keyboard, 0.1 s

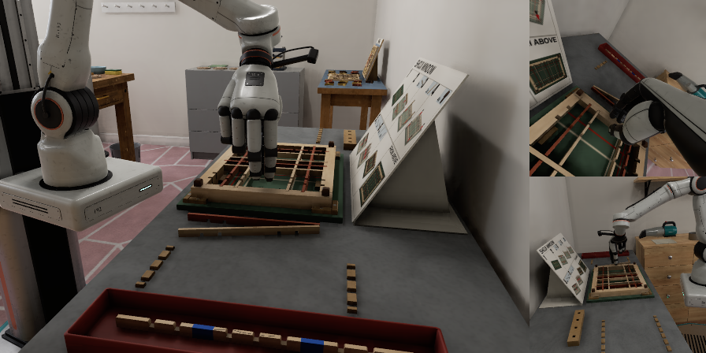R -2 248 737, 0 100 -2, -7 -2 -100, 11, tips 21 50 177, 33 83 178, 9 83 178, -14 57 89, -31 56 82. Camera 314, 0 34 94, 100 0 0

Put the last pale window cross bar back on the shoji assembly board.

> a5 s23 i1 q1 x1 ring 0 0 2
